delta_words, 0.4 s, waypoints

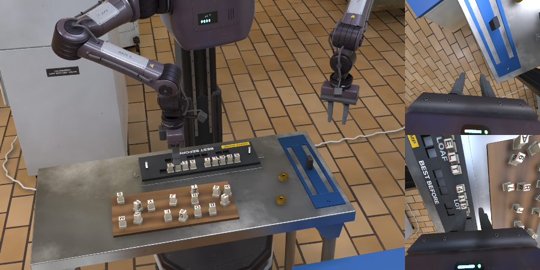R -127 1037 1438, 0 100 0, 11 0 -99, 28. L 388 998 1565, 0 100 0, -92 0 38, 34. Base. Camera 1118, -2 55 83, 100 4 0

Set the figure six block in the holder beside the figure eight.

R right 122 down 11 near 103 cw 23 L right 1 down 1 B500500500
